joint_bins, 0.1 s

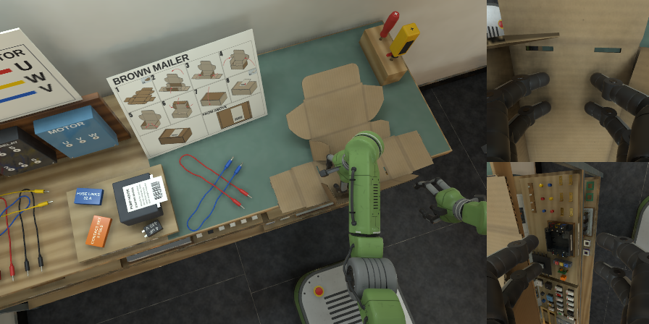R joints -8 -55 44 112 150 90 -19, 355 -174 24, 42 1 -91, -91 0 -42, 62, tips 18 -39 147, 18 39 147, -18 39 147, -18 -39 146. L joints -19 0 43 61 134 129 -27, 502 53 16, 1 0 -100, 100 1 1, 42, tips 19 31 145, 18 -27 144, -18 -27 144, -18 28 145. Torso joints 762. Base. Camera 303 429 1092, 29 -9 -95, -30 -95 0

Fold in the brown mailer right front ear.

128 134 131 122 125 133 125 125 128 128 128 128 128 128 128 128 128 128 128 128 128 128 128 128 128 128 128 107 128 128 128 128 128 128 128 128 128 128 128 128 128 128 128 128
